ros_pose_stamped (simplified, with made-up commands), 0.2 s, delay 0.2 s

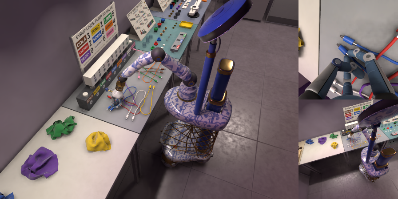R 552 318 873, 16 45 -88, -30 -83 -47, 15, tips 0 28 101, 9 1 145, -9 1 145. Base. Camera -143 1226 2169, 27 -62 -74, -92 -39 -1
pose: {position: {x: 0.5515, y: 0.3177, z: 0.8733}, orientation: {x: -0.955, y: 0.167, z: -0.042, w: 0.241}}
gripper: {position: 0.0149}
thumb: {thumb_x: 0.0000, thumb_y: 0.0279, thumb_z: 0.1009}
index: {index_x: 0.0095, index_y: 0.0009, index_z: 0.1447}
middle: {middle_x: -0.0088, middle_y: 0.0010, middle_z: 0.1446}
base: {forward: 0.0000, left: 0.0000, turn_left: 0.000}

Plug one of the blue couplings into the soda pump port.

pose: {position: {x: 0.5527, y: 0.3125, z: 0.8868}, orientation: {x: -0.953, y: 0.177, z: -0.044, w: 0.240}}
gripper: {position: 0.0001}
thumb: {thumb_x: 0.0000, thumb_y: 0.0279, thumb_z: 0.1006}
index: {index_x: -0.0048, index_y: -0.0020, index_z: 0.1373}
middle: {middle_x: 0.0042, middle_y: -0.0001, middle_z: 0.1385}
base: {forward: -0.0001, left: 0.0000, turn_left: 0.000}
